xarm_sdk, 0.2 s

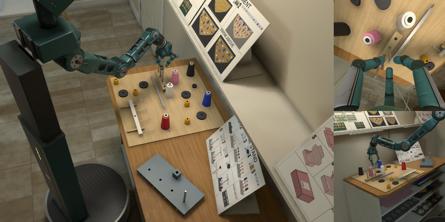R 656 35 157, 0 0 -100, -92 39 0, 24, tips 0 -20 152, 17 10 153, -18 10 152. Base. Camera -396 -1073 1440, 48 48 -74, 74 -68 4
arm.set_servo_cartesian([656.2, 35.0, 157.5, -179.9, 0.2, -112.8])
arm.set_gripper_position(137)
arm.move_thumb(0.0, -20.4, 152.1)
arm.move_index(17.2, 9.9, 152.6)
arm.move_middle(-17.7, 10.2, 152.1)
base.move(0.0, 0.0, 0.0)

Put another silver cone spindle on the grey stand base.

arm.set_servo_cartesian([655.2, 34.4, 135.7, -179.9, 0.2, -112.9])
arm.set_gripper_position(139)
arm.move_thumb(0.0, -19.8, 152.0)
arm.move_index(17.9, 10.1, 152.4)
arm.move_middle(-17.8, 10.2, 152.1)
